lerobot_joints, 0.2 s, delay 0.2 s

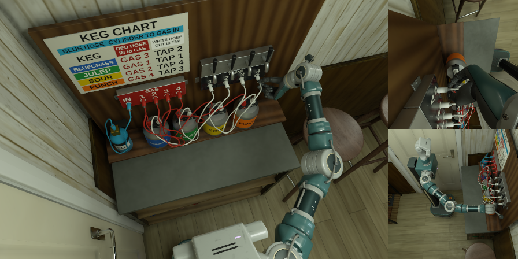R joints 82 41 -58 46 -88 87 -51, 731 -287 1123, 53 76 -39, -26 -29 -92, 7, tips 15 35 124, 23 57 126, 6 57 126, -10 40 66, -21 39 59. Torso joints 758. Base. Camera 112 59 2057, 42 -4 -91, -10 -100 0
{"j1.pos": 81.6, "j2.pos": 40.7, "j3.pos": -58.0, "j4.pos": 45.6, "j5.pos": -88.3, "j6.pos": 87.1, "j7.pos": -50.7, "grip.pos": 8, "thumb_x.pos": 15.3, "thumb_y.pos": 34.6, "thumb_z.pos": 124.2, "index_x.pos": 23.4, "index_y.pos": 56.6, "index_z.pos": 125.8, "middle_x.pos": 6.2, "middle_y.pos": 57.4, "middle_z.pos": 125.6, "ring_x.pos": -9.6, "ring_y.pos": 40.2, "ring_z.pos": 65.8, "little_x.pos": -21.1, "little_y.pos": 39.5, "little_z.pos": 59.4, "t1.pos": 758.2, "forward.pos": 0.0, "left.pos": 0.0, "turn_left.pos": 0.0}

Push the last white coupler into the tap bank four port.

{"j1.pos": 81.6, "j2.pos": 40.7, "j3.pos": -58.1, "j4.pos": 45.6, "j5.pos": -88.3, "j6.pos": 87.1, "j7.pos": -50.7, "grip.pos": 0, "thumb_x.pos": 15.1, "thumb_y.pos": 34.7, "thumb_z.pos": 124.5, "index_x.pos": 23.5, "index_y.pos": 54.1, "index_z.pos": 124.9, "middle_x.pos": 6.3, "middle_y.pos": 49.0, "middle_z.pos": 125.7, "ring_x.pos": -9.6, "ring_y.pos": 40.4, "ring_z.pos": 65.8, "little_x.pos": -21.7, "little_y.pos": 39.5, "little_z.pos": 58.8, "t1.pos": 758.3, "forward.pos": -0.1, "left.pos": 0.1, "turn_left.pos": 0.0}
